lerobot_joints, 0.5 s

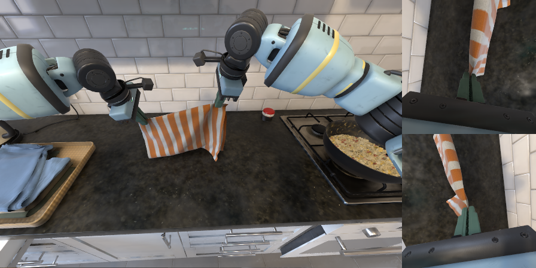R joints 113 22 -76 87 81 -90 -30, 564 -56 1169, 34 16 -93, 93 6 36, 2. L joints 120 46 -96 102 88 -72 -32, 550 197 1107, 36 -17 -92, -93 -4 -36, 3. Torso joints 482. Base. Head 0 42. Camera 142 0 1411, 74 0 -67, 0 -100 0
{"right_j1.pos": 112.8, "right_j2.pos": 21.6, "right_j3.pos": -76.0, "right_j4.pos": 86.7, "right_j5.pos": 81.3, "right_j6.pos": -89.7, "right_j7.pos": -30.3, "right_grip.pos": 2, "left_j1.pos": 120.0, "left_j2.pos": 45.9, "left_j3.pos": -96.1, "left_j4.pos": 102.1, "left_j5.pos": 88.3, "left_j6.pos": -71.8, "left_j7.pos": -31.7, "left_grip.pos": 3, "t1.pos": 482.1, "forward.pos": 0.0, "left.pos": 0.0, "turn_left.pos": 0.0, "pan.pos": 0.0, "tilt.pos": 41.9}

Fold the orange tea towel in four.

{"right_j1.pos": 111.6, "right_j2.pos": 22.9, "right_j3.pos": -76.7, "right_j4.pos": 90.5, "right_j5.pos": 80.0, "right_j6.pos": -89.8, "right_j7.pos": -25.4, "right_grip.pos": 0, "left_j1.pos": 119.1, "left_j2.pos": 46.1, "left_j3.pos": -95.9, "left_j4.pos": 101.6, "left_j5.pos": 88.5, "left_j6.pos": -71.1, "left_j7.pos": -34.6, "left_grip.pos": 0, "t1.pos": 482.1, "forward.pos": 0.0, "left.pos": 0.0, "turn_left.pos": 0.0, "pan.pos": 0.0, "tilt.pos": 41.9}
